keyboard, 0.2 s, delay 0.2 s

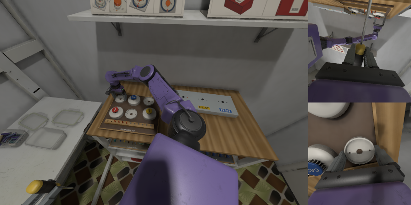R -282 620 589, -1 100 0, -97 -1 23, 86. L -344 452 11, 46 6 89, -89 0 46, 29. Base. Head -62 49. Camera 646, 0 76 66, 100 0 0

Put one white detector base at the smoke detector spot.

R> d14 r34 w2 q2 x10 L> x29
